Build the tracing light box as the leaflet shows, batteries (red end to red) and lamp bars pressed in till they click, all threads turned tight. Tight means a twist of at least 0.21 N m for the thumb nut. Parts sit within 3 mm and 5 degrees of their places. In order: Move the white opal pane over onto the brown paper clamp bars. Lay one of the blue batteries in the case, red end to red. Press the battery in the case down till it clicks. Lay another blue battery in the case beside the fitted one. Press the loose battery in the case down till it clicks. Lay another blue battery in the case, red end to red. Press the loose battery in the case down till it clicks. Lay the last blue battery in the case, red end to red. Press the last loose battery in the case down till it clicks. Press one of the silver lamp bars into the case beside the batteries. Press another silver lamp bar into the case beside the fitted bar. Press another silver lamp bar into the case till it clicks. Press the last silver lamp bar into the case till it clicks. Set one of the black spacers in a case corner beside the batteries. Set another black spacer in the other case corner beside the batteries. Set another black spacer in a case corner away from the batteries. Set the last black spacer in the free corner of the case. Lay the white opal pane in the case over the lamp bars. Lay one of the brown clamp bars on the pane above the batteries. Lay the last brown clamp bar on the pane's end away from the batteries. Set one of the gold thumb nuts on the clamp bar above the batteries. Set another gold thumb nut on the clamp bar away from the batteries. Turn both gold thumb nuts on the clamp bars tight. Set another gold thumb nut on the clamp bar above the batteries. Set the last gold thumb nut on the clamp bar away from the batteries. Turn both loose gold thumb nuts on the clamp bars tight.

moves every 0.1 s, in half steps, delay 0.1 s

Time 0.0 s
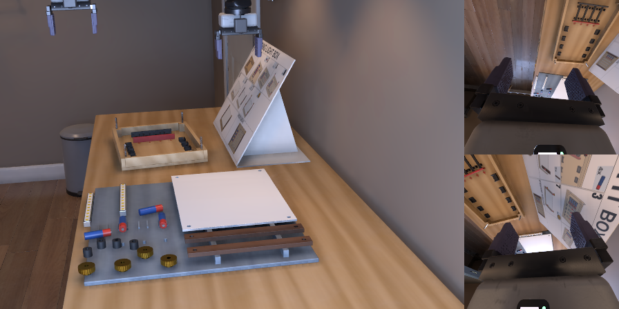C518 R503566668500600500599500517094e547510600 L398547658500600500599500517094e320498632

hold
R493500491
R483500475
R467500455
R454500439
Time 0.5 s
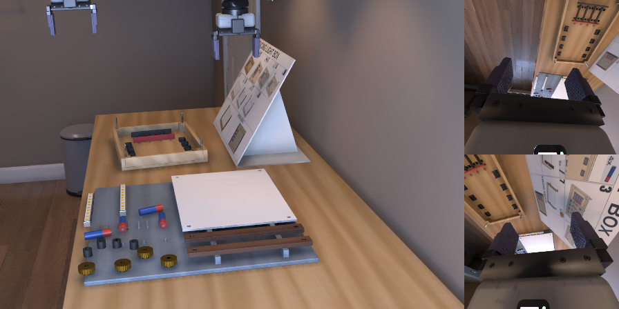C518 R500566664500600500599500516094e548509599 L398547658500600500599500517094e320498632

R447502427
R443502423
R442500421
R442500424
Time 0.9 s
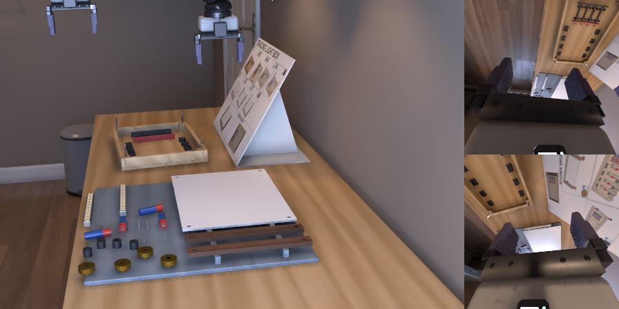C518 R489566649500600500599500517094e549509596 L398547658500600500599500517094e320498632

R442500424
R444500424
R452500436
R463500450
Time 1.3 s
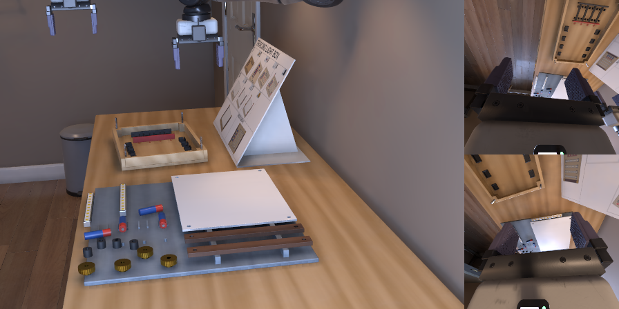C518 R476566632500600500599500517094e548515593 L398547658500600500599500517094e320498632

R476500470
hold
R499500498
hold
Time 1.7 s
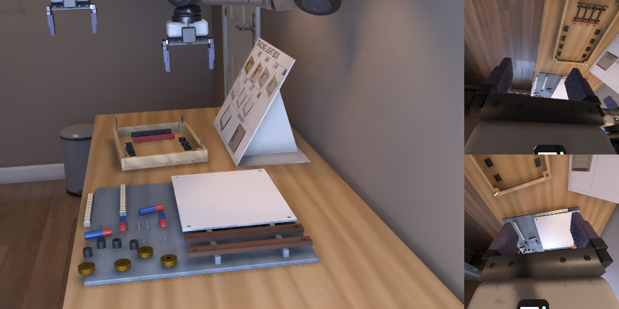C518 R473566628500600500599500516094e546517593 L398547658500600500599500517094e320498632

R500500500
B500500498
B500500493
B501500486
B502500479
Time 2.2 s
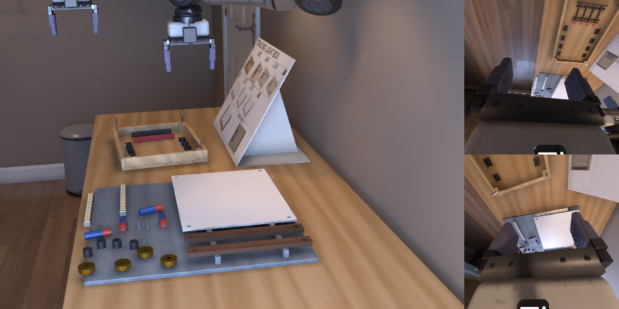C518 R474566627500600500599500515094e547517590 L400547659500600500599500515094e322498634

B502500473
B502500466
B503500459
B504500453
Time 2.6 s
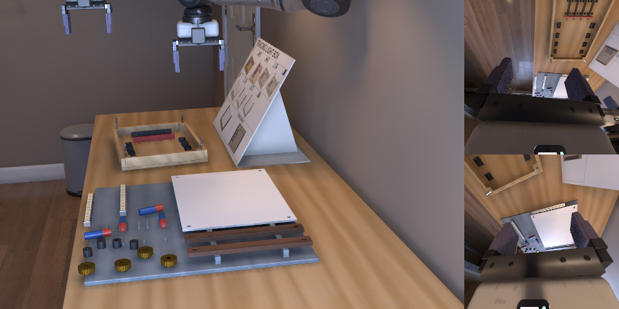C518 R481566621500600500600500505094e551517578 L411547660500600500600500505094e331498643

B504501447
B504501442
B505501436
B506501432
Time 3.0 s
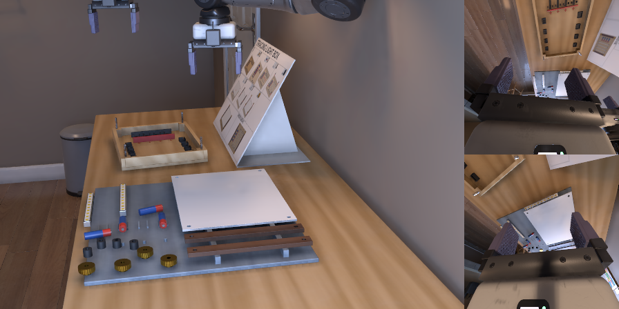C518 R493566610500600500599500488094e554517556 L429547660500600500599500488094e348498658

B506502428
B506502424
B506502421
B506503418
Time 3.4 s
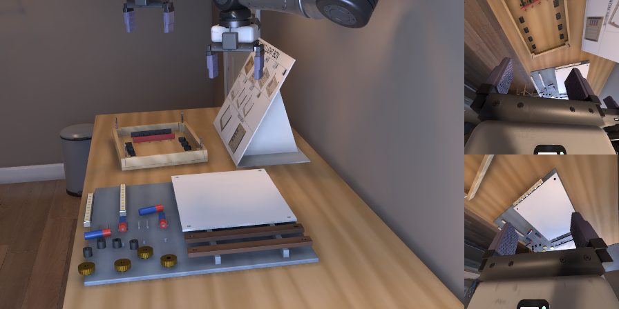C518 R502566596500600500595500469094e552517535 L450547657500600500595500469094e366498668

B507504416
B507504415
B507505413
B506506413
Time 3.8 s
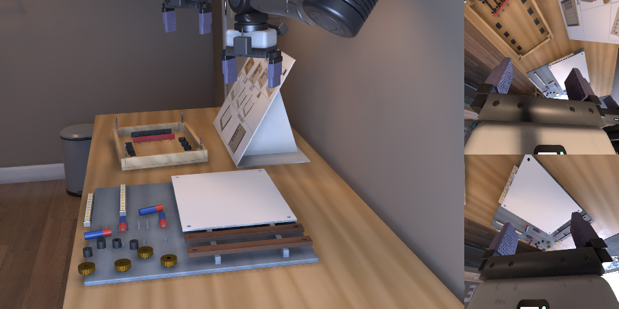C518 R510566575500600500585500447094e543517504 L474547648500600500585500447094e395498679

B506506414
B505505414
B505506416
B504506417
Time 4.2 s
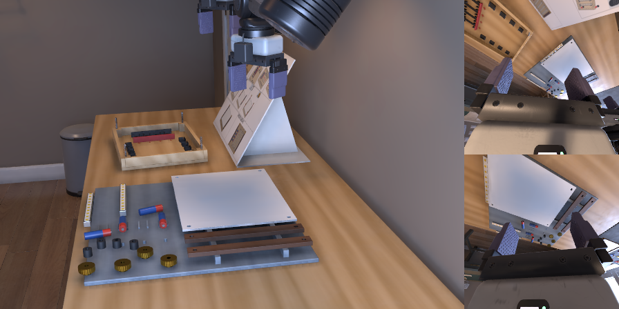C518 R511566552500600500568500427094e525517475 L495547632500600500568500427094e426498682

B504506420
B503506423
B502506426
B502505430
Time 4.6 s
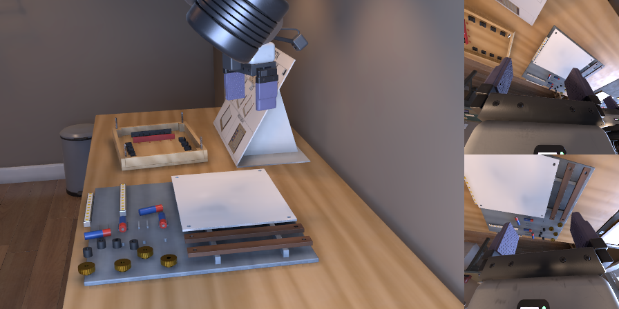C518 R505566530500600500547500412094e496517448 L510547610500600500547500412094e461498675

B502505434
B501505440
B501504445
B501503451
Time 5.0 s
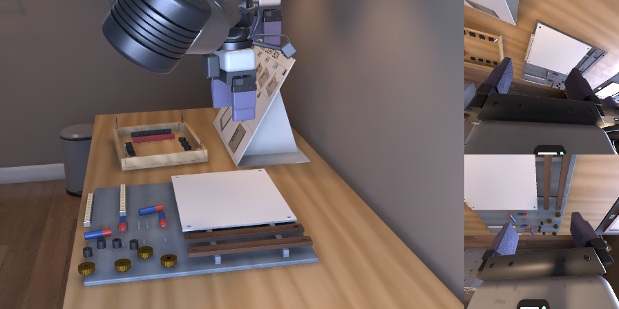C518 R497566515500600500530500405094e473517437 L517547593500600500530500405094e480498666

B501503457
B500503464
B500502470
B500501476
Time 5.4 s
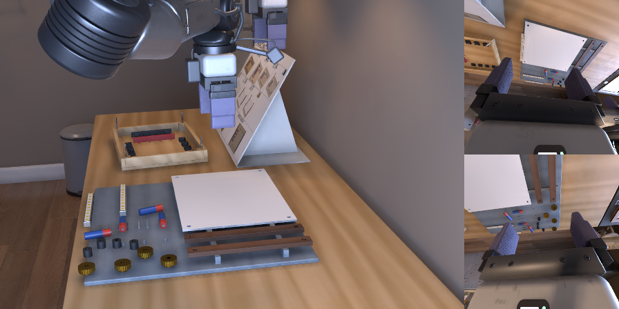C518 R492566507500600500520500402094e461517432 L519547583500600500520500402094e489498660

B500501483
B500501491
hold
hold
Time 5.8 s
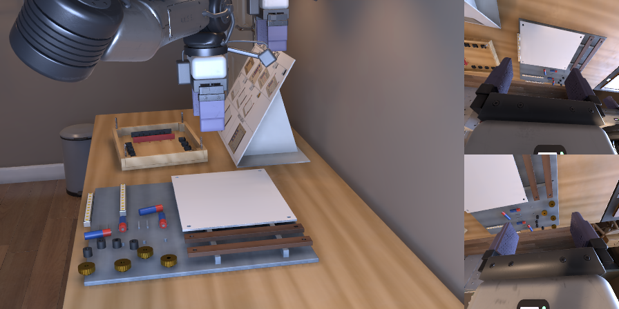C518 R489566504500600500516500401094e454517430 L520547579500600500516500401094e494498656

hold
hold
L499500498
L495502494497496502500
L489504486494492505500e500502500
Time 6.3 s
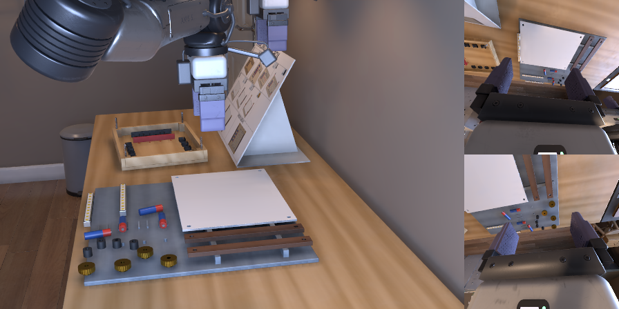C518 R489566504500600500516500401094e454517430 L519547578499600499517499402094e494498656

L483506478488488507500e500502500
L476506470484484512500e499504498
L470508463480480516500e499506498
L464506455478474520500e499506498
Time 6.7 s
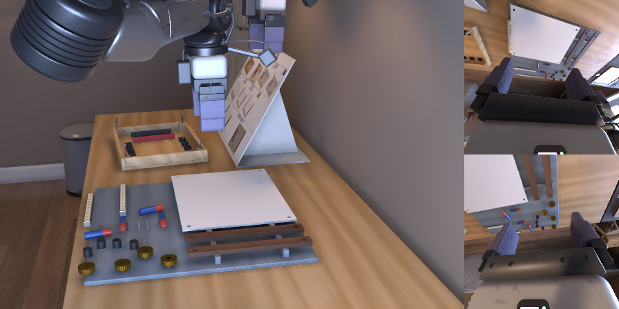C518 R489566504500600500516500401094e454517430 L514549572492599488529491405094e494499656

L457504450476468524500e498512497
L452500443474462531500e498512497
L449496436472458538500e498512497
L446488433471452544500e498512497
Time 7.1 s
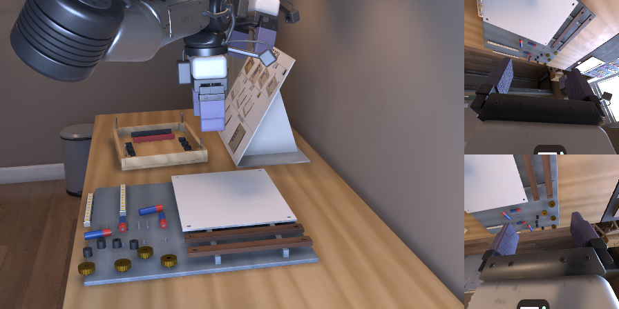C518 R489566504500600500516500401094e454517430 L504549560477591466556484419094e493501655

L445480431472448551500e496514495
L447474430473444560500e496516495
L451466429477440567500e496516495
L458460431480438577500e495520494
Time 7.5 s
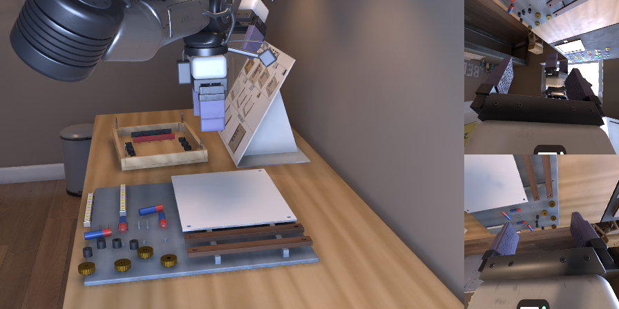C518 R489566504500600500516500401094e454517430 L494544547464572441584498446094e493503654

L468456434483436585500e495520494
L478454438485434594500e493522495
L489454442487434600500e493522495
L503458449492434606500e492522493
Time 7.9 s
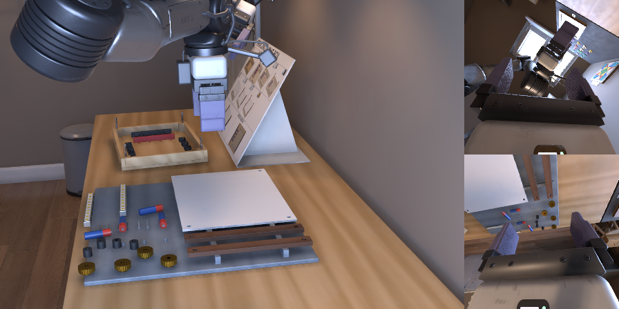C518 R489566504500600500516500401094e454517430 L488534532463535414580559490094e492508652

L516466456495436612500e492522493
L525478464496436616500
L536492474497436618500
L542508482497436621500
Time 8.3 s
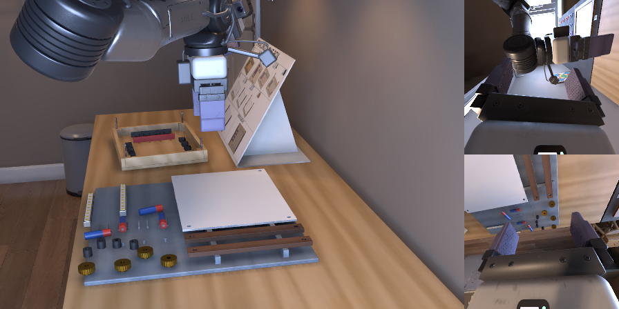C518 R489566504500600500516500401094e454517430 L492529525485513402518598511094e491511651

L543526493498438622500
L540542502498438619500e492522493
L534558511500436618500e494518492
L522572515500436615500e493520488
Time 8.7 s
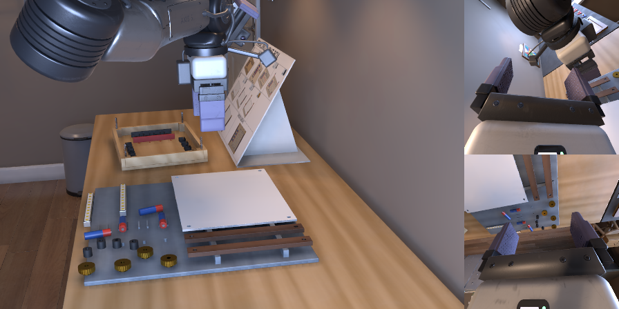C518 R489566504500600500516500401094e454517430 L501537524524518405425566494094e489517649

L505580519502434614500e493520485
L487586523505434609500e493522482
L474588528509436601500e493520482
L460588537512436592500e493518482
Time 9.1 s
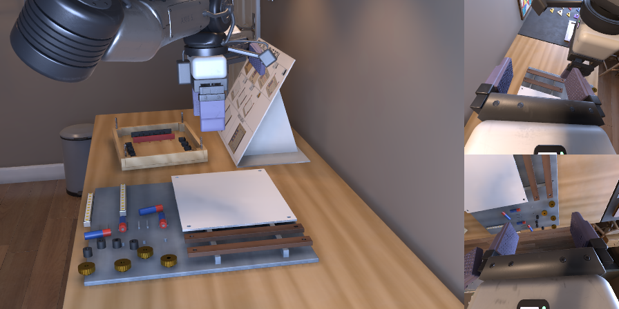C518 R489566504500600500516500401094e454517430 L501553528540544420410504458094e487520647

L448584541517436586500e493516482
L438576544523440577500e493518482
L433566548525444567500e493516482
L430556551527448560500e495514484
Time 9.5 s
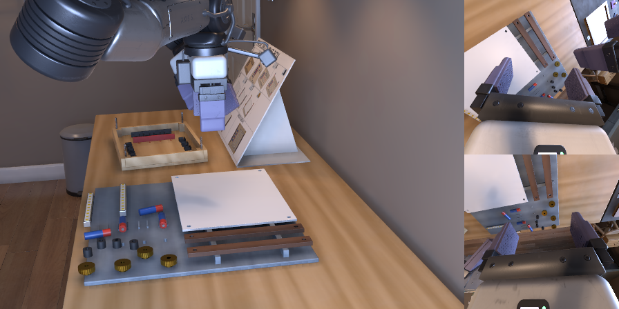C518 R489566504500600500516500401094e454517430 L487572539532580450454467418094e485526642

L429544549528452552500e495512484
L432534547529456543500e495512484
L437526546530462535500e496512485
L444520542528468529500e496510488
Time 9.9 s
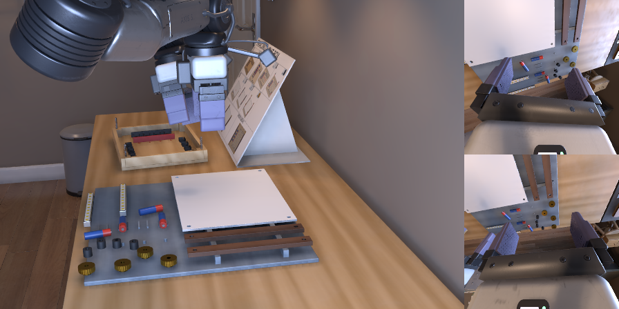C518 R489566504500600500516500401094e454517430 L474579548517595474490475404094e484528640

L452512539526472523500e497508490
L459506532522478518500e497506493
L466504527520484515500e497506493
L475502520514488512500e498504494
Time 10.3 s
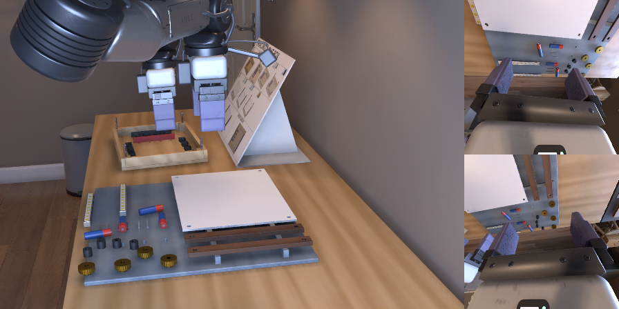C518 R489566504500600500516500401094e454517430 L464581556503600495512495401094e483530638

L483502514511492507500
L491502507505496503500
L497500502
hold
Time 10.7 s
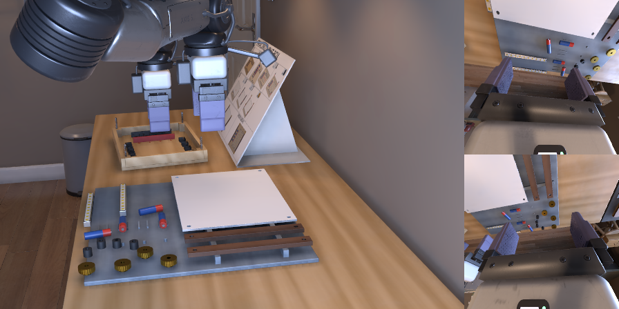C518 R489566504500600500516500401094e454517430 L461582558500600500516500401094e483531637

hold
hold
L500520500
L500544500
L498570501
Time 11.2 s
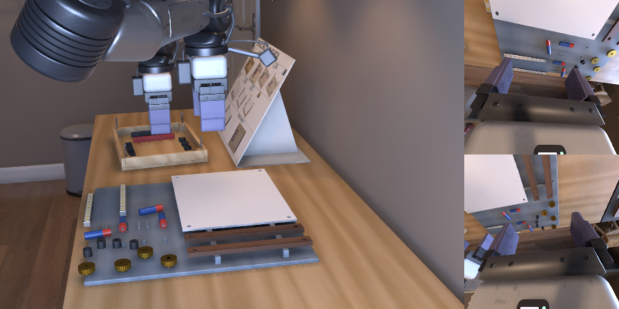C518 R489566504500600500516500401094e454517430 L461584558500600500516500401094e482531637

L500588500e478528497
L500598500e475530492
L500594500e474530490
L500576500
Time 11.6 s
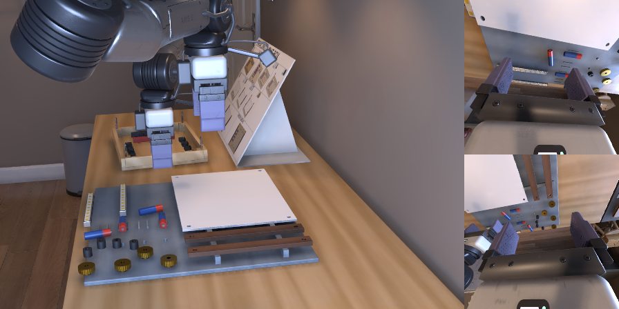C518 R489566504500600500516500401094e454517430 L461605558500600500516500401094e476539636

L500554500
L500528500
hold
hold
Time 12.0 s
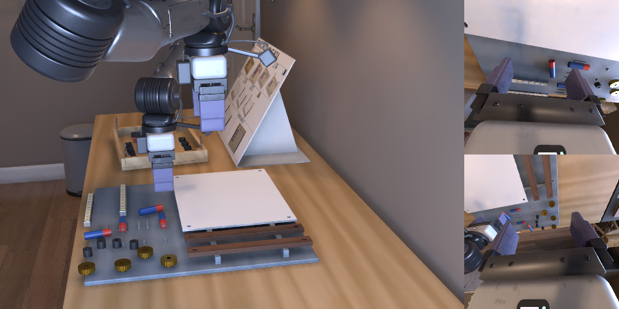C518 R489566504500600500516500401094e454517430 L461613558500600500516500401094e473542635

hold
hold
L502512499
L502526499
L500536500
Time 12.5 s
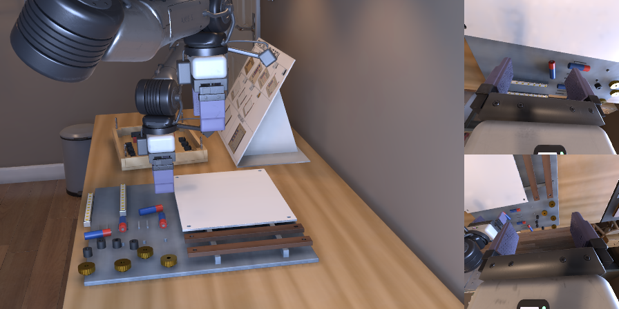C518 R489566504500600500516500401094e454517430 L462615558500600500516500401094e473542635

L500538500
L500532500e494508489
L502524499
L508512501
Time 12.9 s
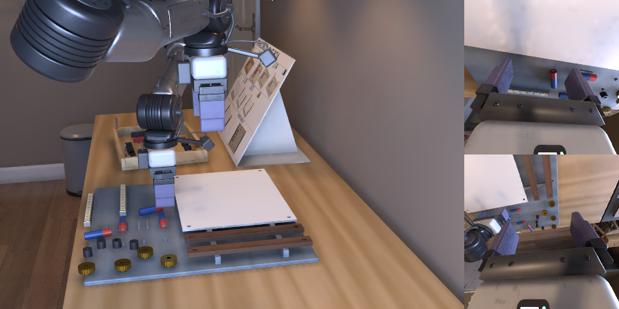C518 R489566504500600500516500401094e454517430 L461622558500600500516500401094e471544634

L512504503
L519500505502498499500
L525500506
L529500505500500500500
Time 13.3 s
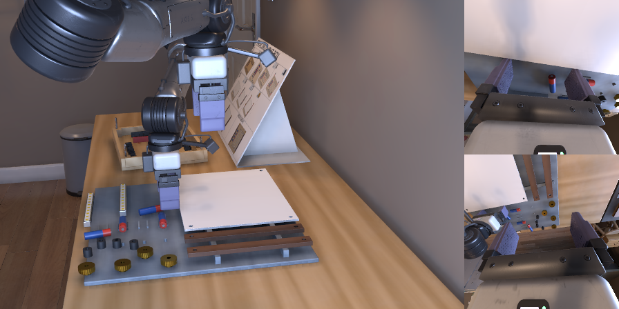C518 R489566504500600500516500401094e454517430 L465623559500600500517500401094e471544633

L531500506
L529498505
L529500505
L528500506
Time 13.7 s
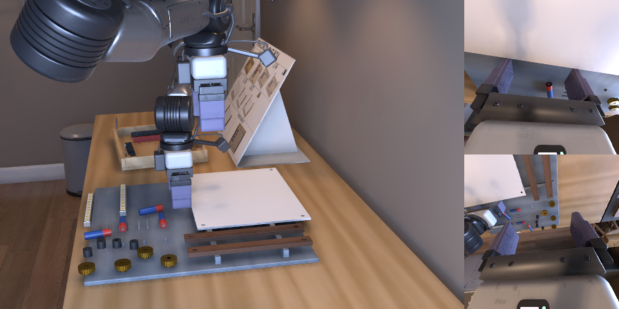C518 R489566504500600500516500401094e454517430 L471623560500600500517500401094e473542634

L525498506e510488500
L512488503e511488501
L500480497e510490503
L493484498
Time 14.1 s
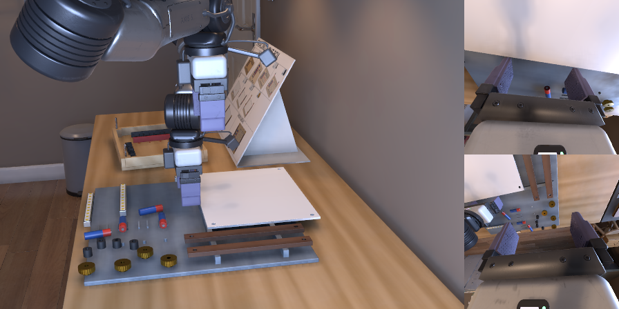C518 R489566504500600500516500401094e454517430 L474621560500600500517500401094e474540634

hold
hold
hold
L500482500
R501502502 L503460500
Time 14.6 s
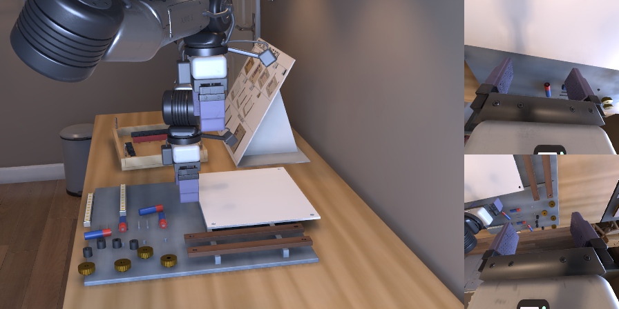C518 R489566504500600500516500401094e454517430 L473620560500600500517500401094e475540635

R504518512503500500500 L516440510497500500500
R512536524508500501500 L530436525493500498500
R517558540514500502500 L549456545488500497500e517462566
R523574551517500502500 L566482557482500497500e507464576
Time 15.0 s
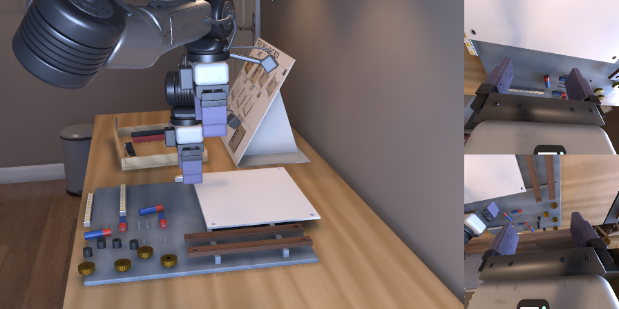C518 R491571507499600504516504401094e454523434 L478607564501600496517496401094e479533644

R525584557518500503500 L577496564480500498500e498468578
R525584557518500503500 L577498564480500498500e492470573
R524584555518500503500 L577500561479500496500e490472567
R524584555520500502500 L578500563479500496500e489474560
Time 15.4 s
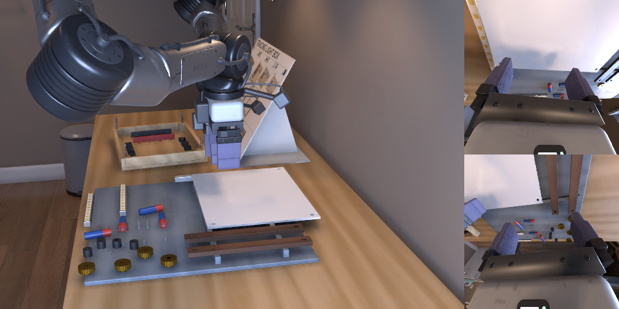C518 R496589519497598517516517403094e454536444 L494606577503598482516482403094e478527660

R525582557520500502500 L574504561479500496500e489478550
R524578552517500502500 L569508557482500497500
R519564543514500502500 L549518542488500497500
R514546530511500501500 L529526523493498498500
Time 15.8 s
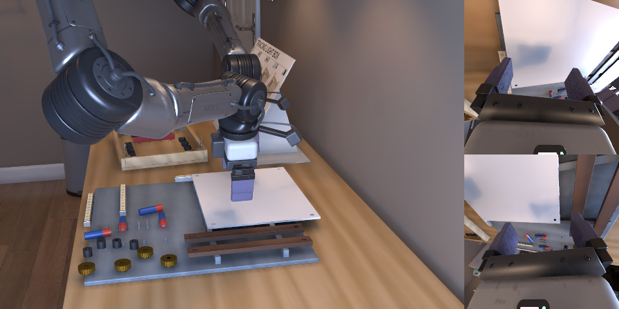C518 R501605529495596529516529406094e454544452 L508607588505595470516469406094e476523667

R507524515 L509522505
L503508500499500498500
L500500500
hold
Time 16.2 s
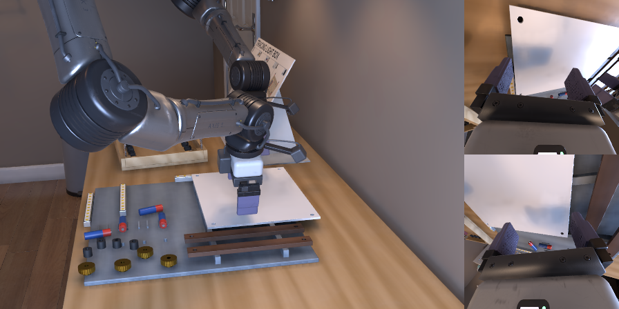C518 R503611534494594534515534407094e455547457 L512611591506594466516466407094e475525668

hold
hold
hold
R499516498 L497518500
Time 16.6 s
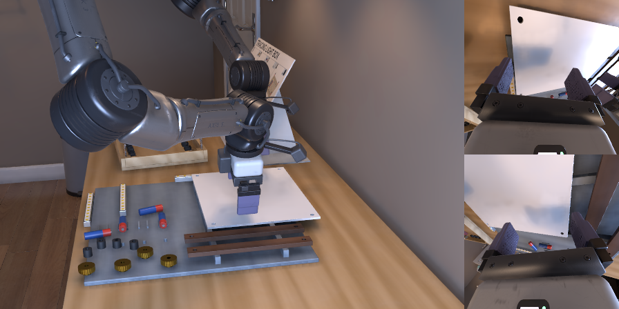C518 R503611534494594533515534407094e455547457 L511611591506594466516466407094e475525668

R499534498 L496534498
R496542498 L494542499
R498540501 L499538498
R501528504 L502528496
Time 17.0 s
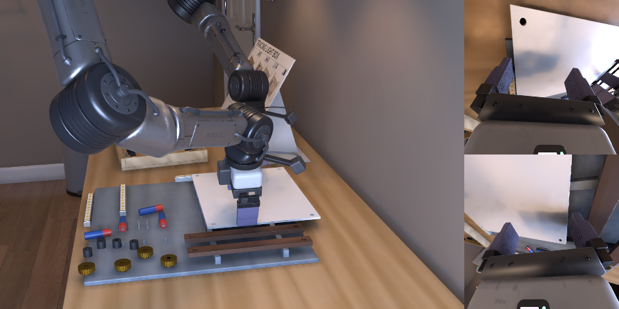C518 R502618533494594534515534407094e454549459 L511618591506594466516466407094e474528665

R499516508 L503518490
R499506511 L503508488e509500485
R497502512 L501502489e508498488
R499500508 L502498493
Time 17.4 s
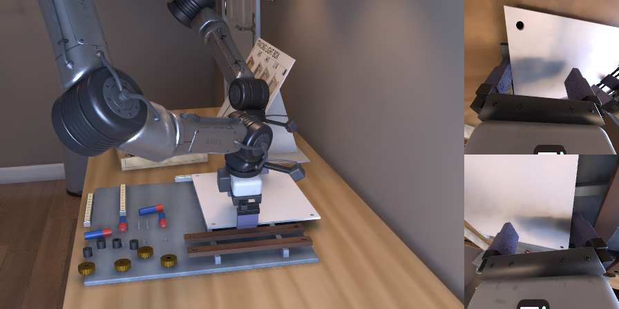C518 R502621535494594533515534407094e454551462 L511621589506594467516466407094e475530661

L501498494498500501500
hold
hold
R499484506503498500500 L501482494
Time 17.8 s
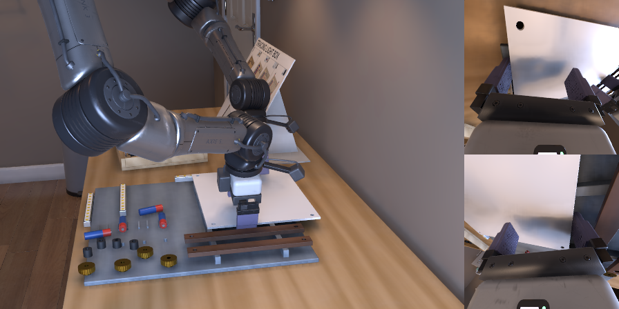C518 R502621535495594533515533407094e454551462 L511621589506594467516466407094e475530661

R498468501 L501468489
R499466483 L502466470
R498474458 L499474447
R494486435 L494484423
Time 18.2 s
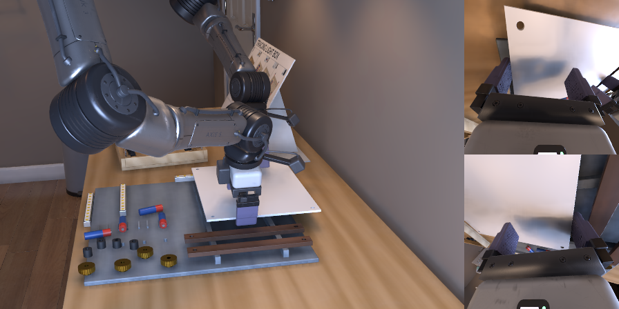C518 R502615531494594533515534407094e453547456 L511616584506594467516467407094e476528661

R496494424 L494492410e519512441
R496496418 L495496407
R495496420 L495496407
R495498420 L495498407
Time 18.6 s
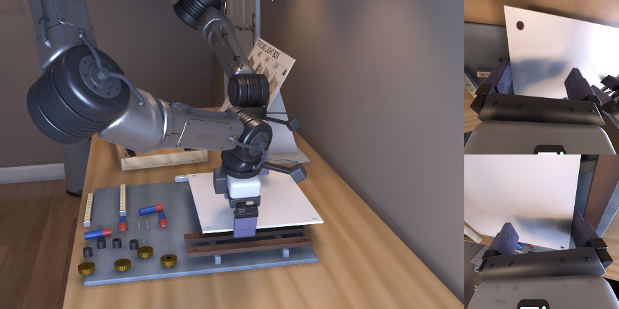C518 R500615514494594533516534407094e450539445 L510615567506594467516467407094e479531648

R495498420 L495496407
R496498418 L495496407e509508421
R495498420 L495496407
R495498420 L495496407
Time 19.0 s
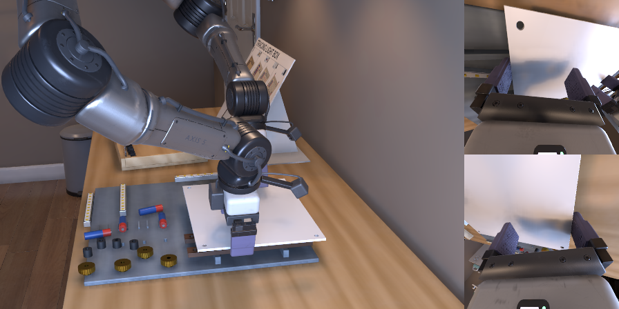C518 R499615498494594533515534407094e447532438 L509615551506594467515466407094e480533636

R494498423 L494498410
R496506434 L494502423
R498512453 L495510440
R498518478 L498516466
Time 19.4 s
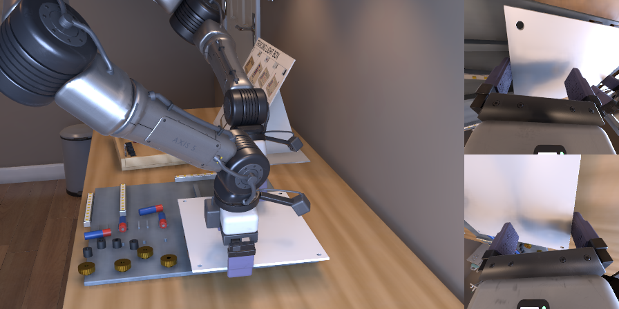C518 R498616481494594533515534407094e445524432 L508616534506594467515467407094e479536618

R499518496 L499516483
R499512506 L499508493
hold
L499498493
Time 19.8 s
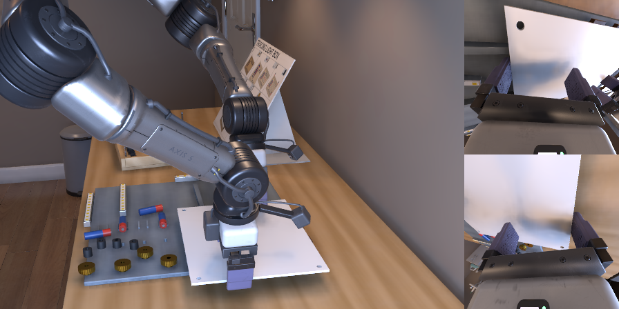C518 R498619480494594533515534407094e444525433 L507619533506594467516467407094e477537615

hold
hold
R502498493 L497496505e507494509
R505492483 L494490515e512492524
R505472481499500498500 L498472520503500500500
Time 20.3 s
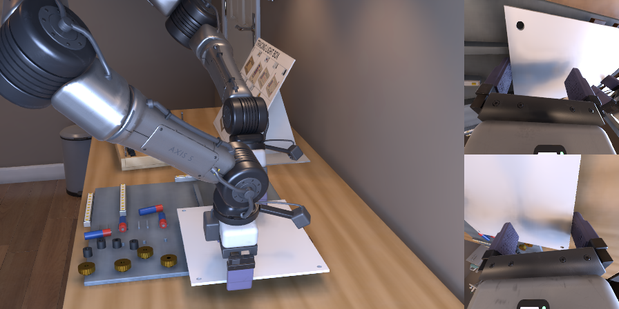C518 R498619479494594534516534407094e444525432 L507619534506594466515466407094e478536617

R502450486494500499500 L500452516506500501500
R501444489485500497500 L500444510515500503500
R504448492475500497500 L499448508525500506500
R501456494471500495500 L498454504531500506500
